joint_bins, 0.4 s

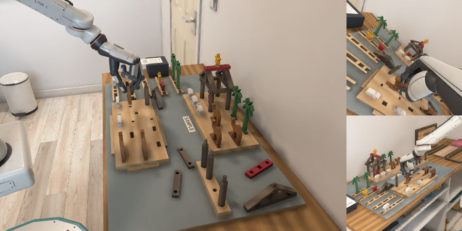R joints -24 6 121 -64 45 62, 576 115 144, -3 -16 -99, 96 -27 2, 7, tips 21 52 176, 34 80 178, 9 81 178, -14 60 80, -31 59 72. Torso joints 501. Base. Camera 280 -807 630, 40 74 -54, 88 -48 -1

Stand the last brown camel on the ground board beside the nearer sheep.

166 96 164 131 97 115 0 128 128 128 128 128 128 128 128 128 128 129 127 128 128 128 128 128 128 128
